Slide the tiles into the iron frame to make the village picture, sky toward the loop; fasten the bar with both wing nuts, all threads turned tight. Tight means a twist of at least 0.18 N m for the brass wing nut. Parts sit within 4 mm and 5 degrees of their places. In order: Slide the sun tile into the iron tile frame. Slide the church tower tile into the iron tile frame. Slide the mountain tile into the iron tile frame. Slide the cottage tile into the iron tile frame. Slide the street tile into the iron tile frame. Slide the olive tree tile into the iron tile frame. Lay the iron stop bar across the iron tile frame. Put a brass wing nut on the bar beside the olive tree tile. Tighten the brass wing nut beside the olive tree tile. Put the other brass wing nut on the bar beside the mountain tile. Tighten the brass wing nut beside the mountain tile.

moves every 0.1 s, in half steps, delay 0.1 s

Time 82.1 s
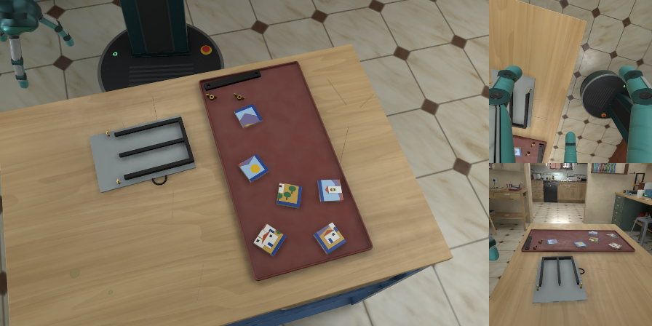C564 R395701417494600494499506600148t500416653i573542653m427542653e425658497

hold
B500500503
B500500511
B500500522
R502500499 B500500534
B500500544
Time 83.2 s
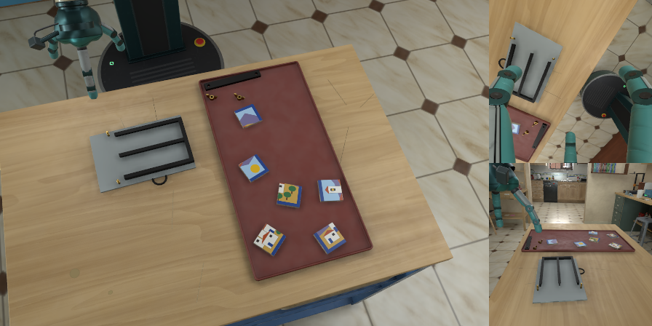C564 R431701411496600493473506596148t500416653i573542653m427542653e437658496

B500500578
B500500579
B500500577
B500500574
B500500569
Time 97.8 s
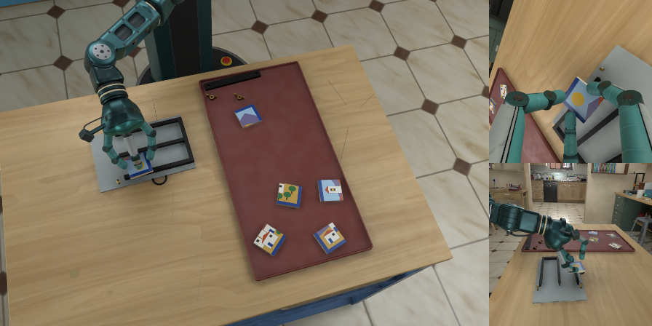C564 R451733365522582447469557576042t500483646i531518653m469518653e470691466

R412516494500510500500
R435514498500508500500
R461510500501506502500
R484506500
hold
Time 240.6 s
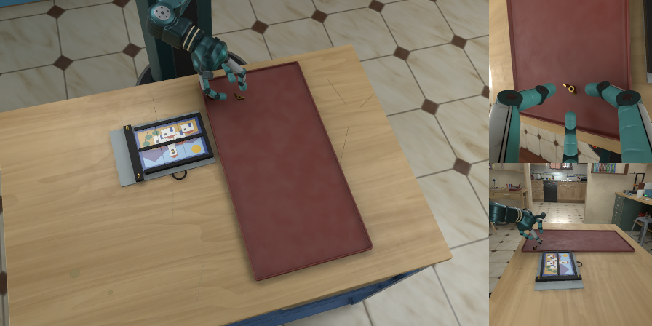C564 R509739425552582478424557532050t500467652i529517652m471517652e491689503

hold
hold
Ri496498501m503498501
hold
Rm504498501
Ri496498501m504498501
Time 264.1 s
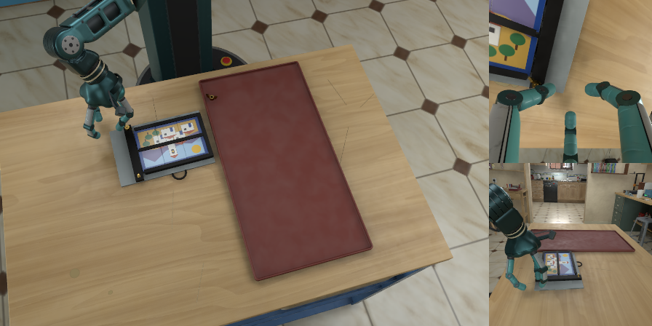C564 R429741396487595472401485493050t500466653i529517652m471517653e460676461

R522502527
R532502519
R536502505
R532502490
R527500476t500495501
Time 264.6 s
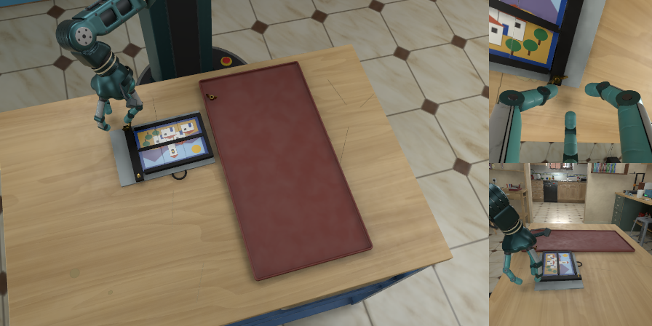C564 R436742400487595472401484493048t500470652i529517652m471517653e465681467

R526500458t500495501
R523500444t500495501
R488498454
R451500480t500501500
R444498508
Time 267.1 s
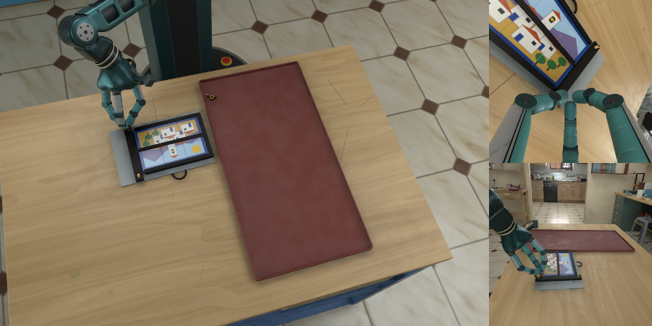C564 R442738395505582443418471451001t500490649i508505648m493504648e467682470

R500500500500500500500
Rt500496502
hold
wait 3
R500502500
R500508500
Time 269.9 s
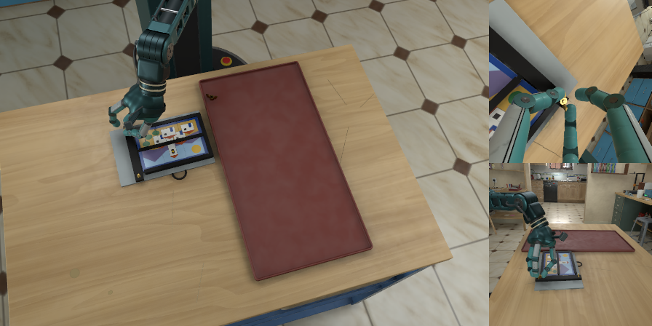C564 R441743396442582497454471584019t500481653i514508652m484509653e483687476

R499500498499556498500t500504498
R499500498500552500500
R499500498500540500500t500505498m505497497
R499500498498526501500
R499500498500514500500t500506498
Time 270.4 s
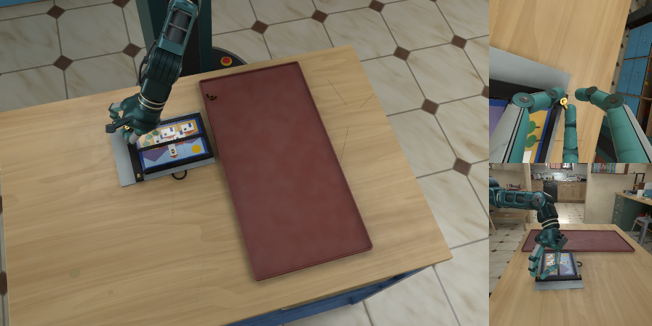C564 R441743397447582522495471596020t500481653i514508652m483510653e483683465

Rm506497497
Rt500507498
Rm507496497
Rt500504498i503502500m504498496
Rt500498498i508505500m498501496
Rt500492498i511506500m493504496
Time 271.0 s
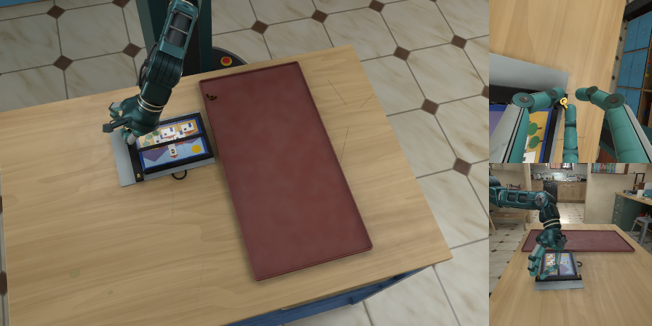C564 R441743397448582525500471596021t500480653i516509652m483510653e483682464

Rt500491498m492505497
Rt500491499m492504498
Rt500495501m495503500
Rt500498502m497502502
Rm500500503
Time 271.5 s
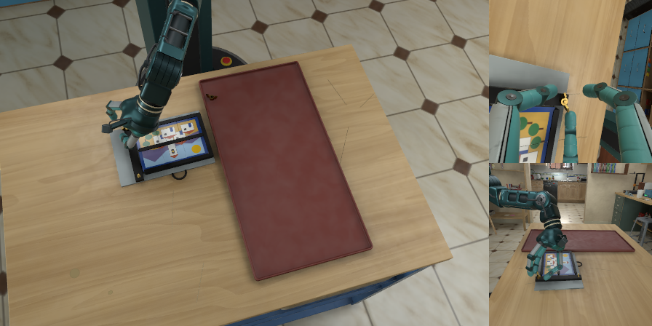C564 R441742396448582525501471596044t500469651i526515652m473515650e483682463

hold
R500500500
hold
R500498500t500497500i503502500m498501500
R500490500
R503480503t500498500
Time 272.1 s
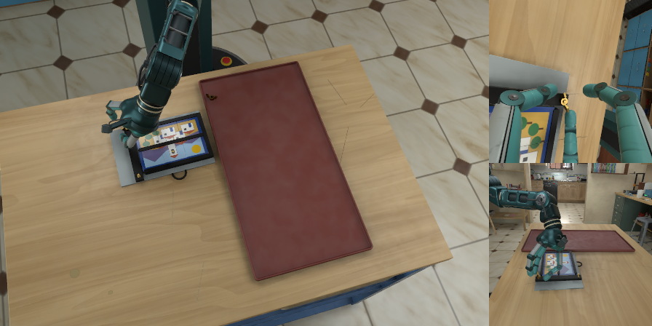C564 R441742396448582525501471596045t500469652i526515652m473515652e483682463

R521470511499496498500
R546462519497492495500
R572466531496488493500
R592478542497484490500
R604488551499482488500
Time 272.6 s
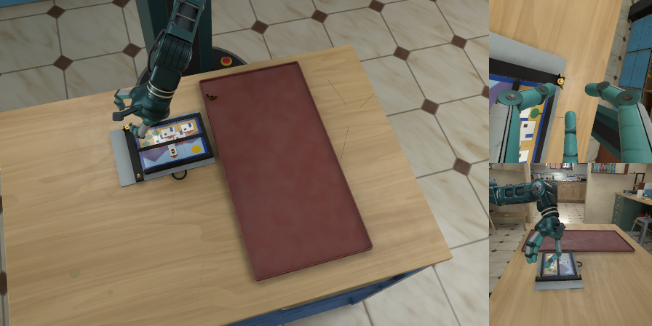C564 R451735400450584520494473596049t500467652i529517652m472516652e486685471

R611494554498480486500
R613492553498478486500
R611490554498478486500
R609490554498480486500
R599492549498480486500
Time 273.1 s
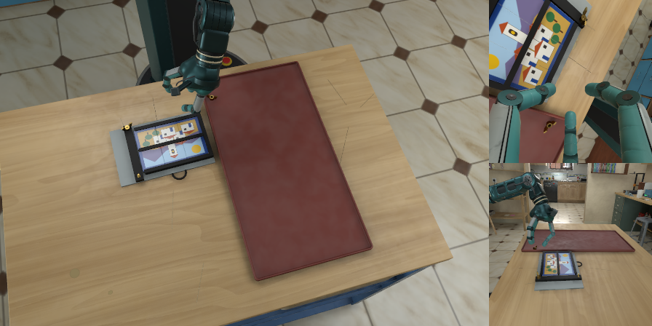C564 R481731414457590508472478594049t500467652i529517652m472516652e490689490

R574494537499486488500
R545496523500492492500
R523500510501496496500
hold
hold
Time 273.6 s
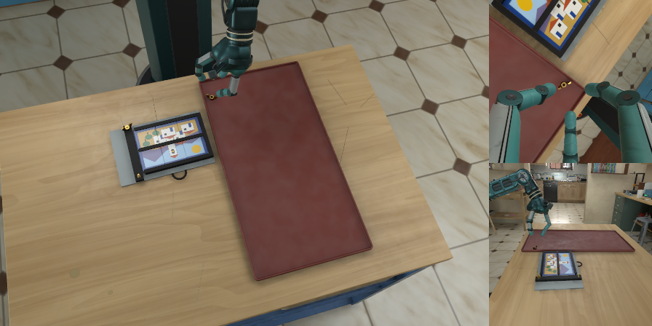C564 R498730423464593502460482590049t500467652i529517652m472516652e489689497

hold
hold
R500510500e500512500
R500526500e500528500
R500538500e500540500
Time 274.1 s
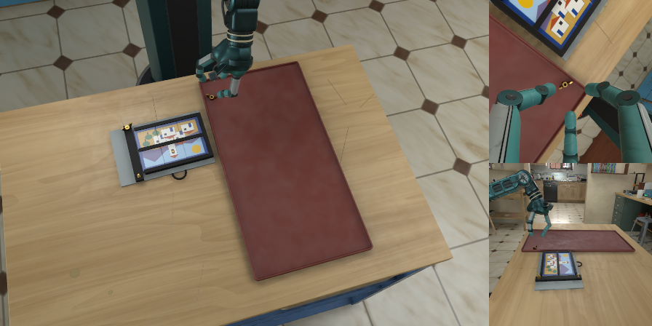C564 R498732423464593503460482590049t500467652i529517652m472516652e489690497

R500540500e500542500
R500534500e500538500
R500518500e500522500
hold
hold
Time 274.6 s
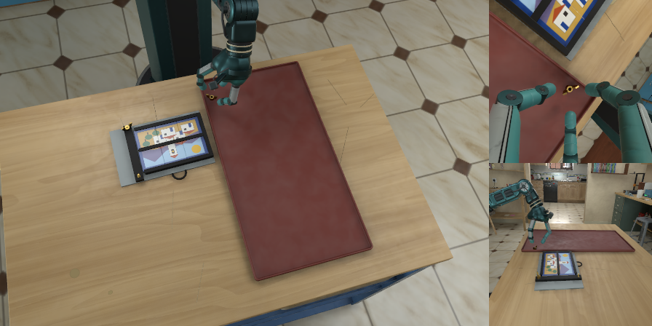C564 R498740423464593503460482590049t500467652i529517652m472516652e489700497

R500502500
hold
Rt500504500m503498500
Rt500504502m504498501
Rt500504502
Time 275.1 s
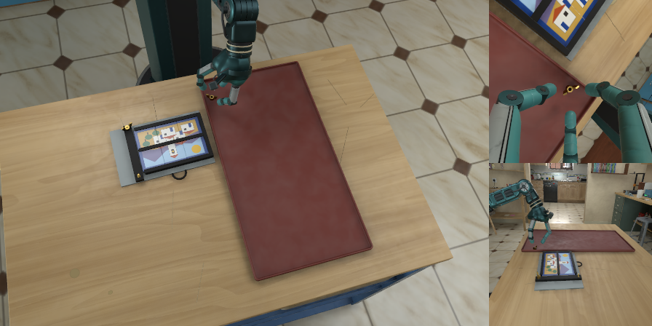C564 R498740423464593503460482590047t500469653i529517652m473516652e489699497

Rt500506501m504498501
Rt500508499m504498501
Rt500509498m504497500
Rt500507498m505497499
Rt500504499m506497499
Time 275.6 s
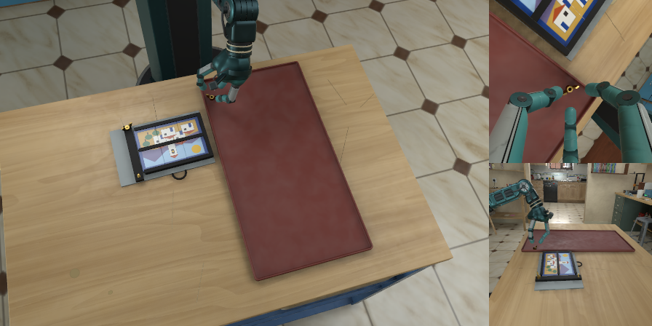C564 R498740423464593503460482590036t500479653i529517652m478512654e489699497

Rt500502500m505497499
hold
hold
hold
R496508499
R491518496
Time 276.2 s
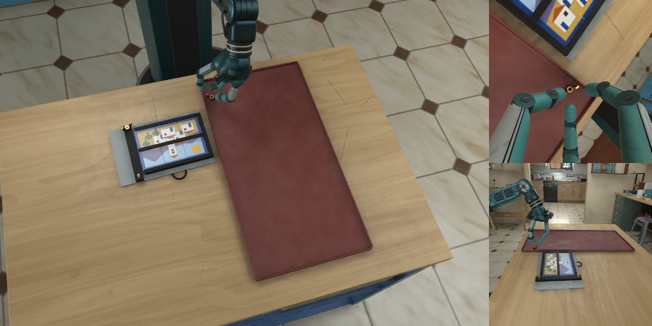C564 R498740423464593503460482590030t500482652i529517652m484509653e489699497

R491524498
R496524499
R500516500
R500510500
hold
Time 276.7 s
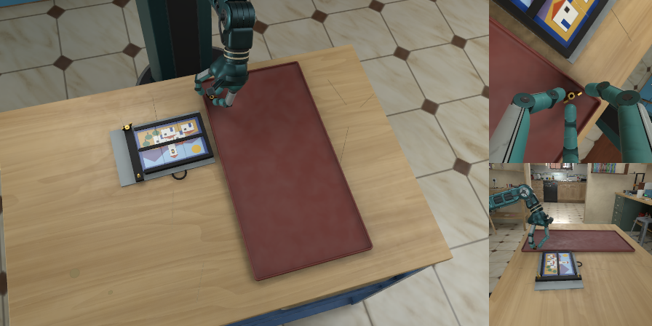C564 R497745422464593503460482590030t500482652i529517652m484509653e488699498

R500502500
hold
hold
Rt500505501m504498500
hold
hold
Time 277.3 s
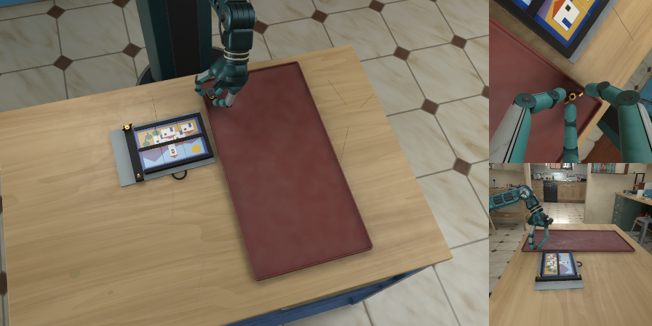C564 R497746422464593503460482590027t500484653i529517652m485508653e488699498

Rt500506499m504498500
Rm504498500
hold
Rm504498500
Rm504498499
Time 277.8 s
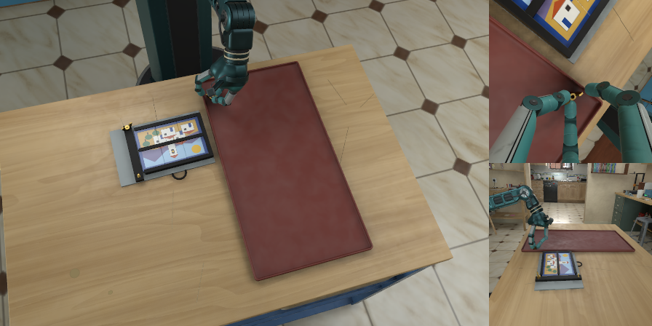C564 R497746422464593503460482590019t500491653i529517652m490506653e488699498

Rt500502499m504498499
Rt500503499m505497499
Rt500504499m505497498
Rm506497497
Rt500505498m506496496
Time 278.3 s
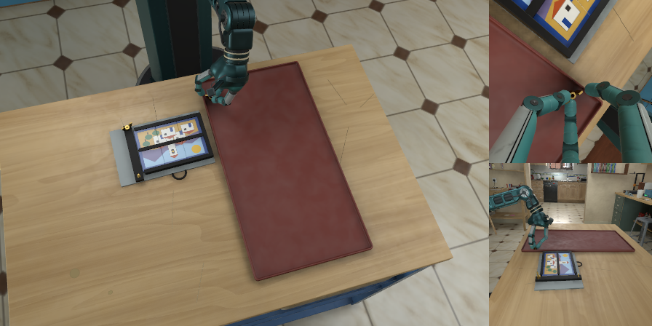C564 R497746422464593503460482590018t500491653i529517652m492505654e488699498

R500498500
R500496500
R500490500
R500484500
R500478500
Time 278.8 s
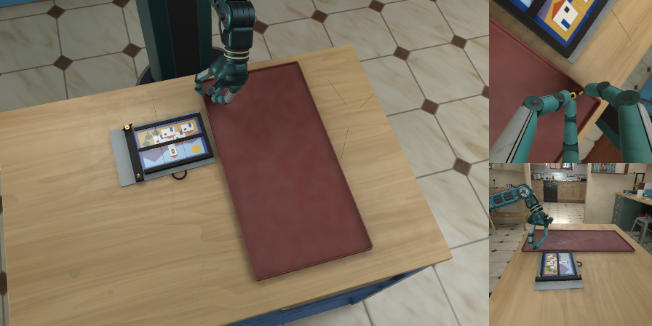C564 R497744422464593503460482590017t500492653i529517652m492505653e488699498

R500476500
R499480498
R500488500
hold
hold
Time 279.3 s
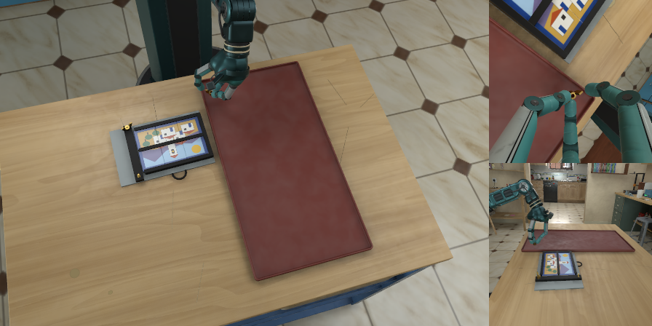C564 R497740422464593502460482590017t500492653i529517652m492505653e489699497

R500500500
hold
R499500496
R490492484500502500500
R478486464500506500500
R459482430501510502500
R441482402503514503500
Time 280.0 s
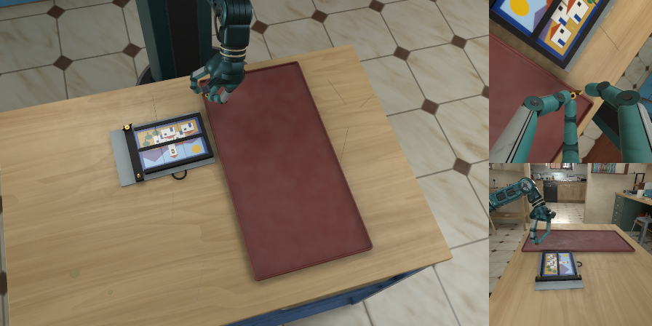C564 R493738417464593504463482591017t500492653i529517652m492505653e490699493

R433492387503516503500
R432504388503516503500
R433502391501514502500
R433494393501514502500
R437494401501512504500
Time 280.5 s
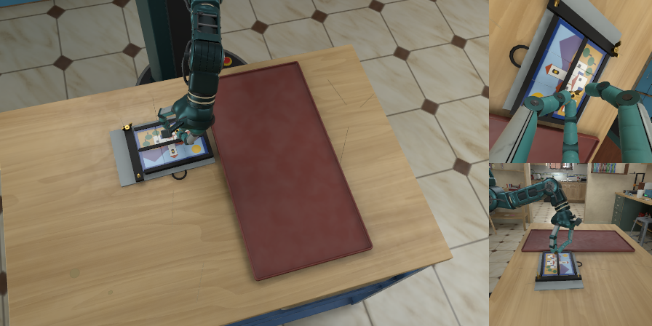C564 R475736387463592512477478595017t500492653i529517652m492505653e490693465

R443498407501512502500
R450510420500510500500
R458518432498506501500
R470518456496504501500
R483512475
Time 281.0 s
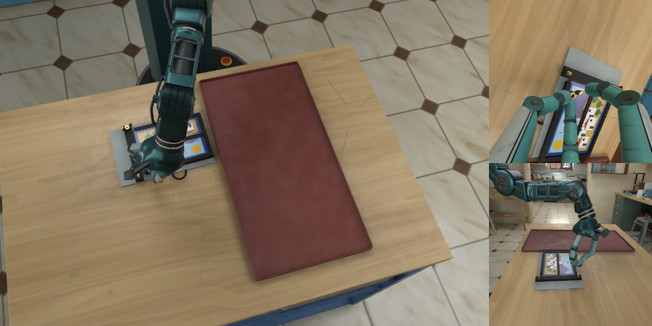C564 R461738365463591518486476596017t500492653i529517652m492505653e485677439

R493506489
R499502498498500501500
hold
hold
hold
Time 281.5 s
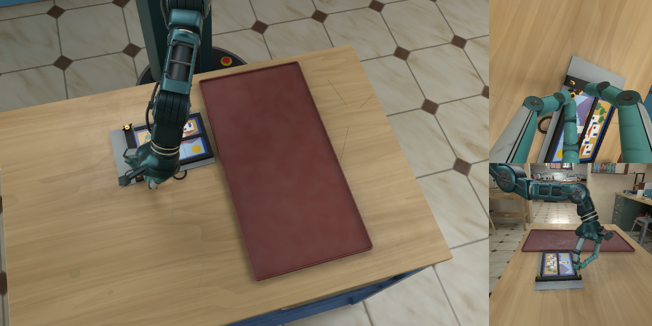C564 R459739363463591517487477597017t500492653i529517652m492505653e483673436

hold
R498500499
R491500498
R484500496
R480500495
R483502496
R489504499
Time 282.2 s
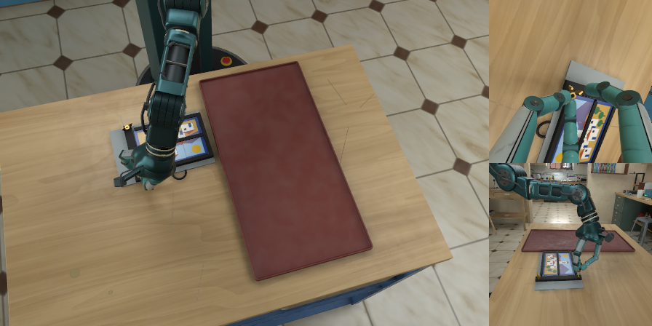C564 R456740362463591517487477596017t500492653i529517652m492505653e482672435

hold
hold
hold
R500502500
R500504500
